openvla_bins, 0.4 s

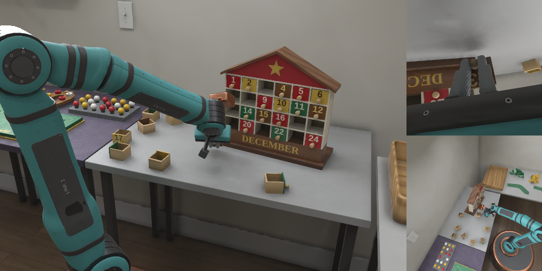R 38 29 1373, 7 37 93, -99 -7 10, 13. Base. Camera 671, 1 -90 -43

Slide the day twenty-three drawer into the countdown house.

205 140 86 137 162 141 22 128 128 128
